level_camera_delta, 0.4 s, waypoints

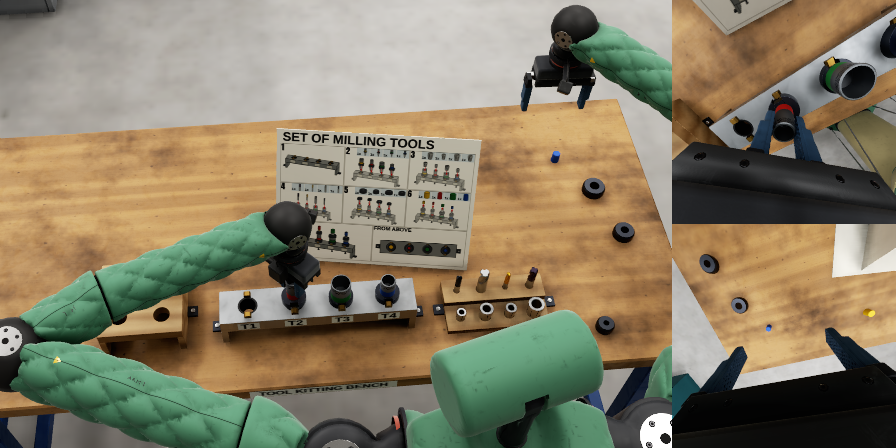R 456 1365 1264, 0 100 0, -100 0 -5, 110. L -88 1480 886, 0 100 0, 77 0 -64, 27. Base. Camera 2426, 0 82 57, 100 0 0

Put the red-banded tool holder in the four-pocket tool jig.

R500500500500500500500 L500504500500501500474 B500500500
